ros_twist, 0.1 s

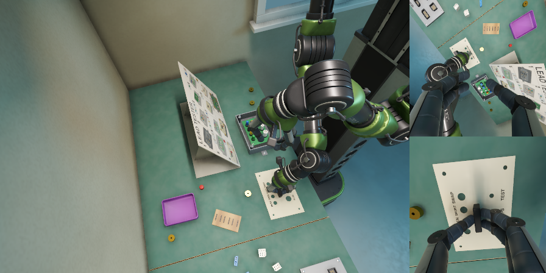R 354 180 26, 0 0 -100, -98 18 0, 7, tips 0 -12 145, 12 12 146, -12 12 147. L 422 130 376, 0 0 -100, 71 -71 0, 28, tips 0 23 145, 12 -22 147, -12 -22 147. Base. Camera 656 374 926, -13 -51 -85, -92 38 -9

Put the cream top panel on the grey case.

right_twist: {linear: {x: 0.000, y: 0.000, z: 0.000}, angular: {x: 0.00, y: 0.00, z: 0.00}}
right_gripper: {position: 0.000}
right_thumb: {thumb_x: 0.000, thumb_y: 0.000, thumb_z: 0.000}
right_index: {index_x: 0.000, index_y: 0.000, index_z: 0.000}
right_middle: {middle_x: 0.000, middle_y: 0.000, middle_z: 0.000}
left_twist: {linear: {x: 0.000, y: 0.000, z: 0.000}, angular: {x: 0.00, y: 0.00, z: 0.00}}
left_gripper: {position: 0.028}
left_thumb: {thumb_x: 0.000, thumb_y: 0.000, thumb_z: 0.000}
left_index: {index_x: 0.000, index_y: 0.000, index_z: 0.000}
left_middle: {middle_x: 0.000, middle_y: 0.000, middle_z: 0.000}
cmd_vel: {linear: {x: 0.000, y: 0.000}, angular: {z: 0.00}}
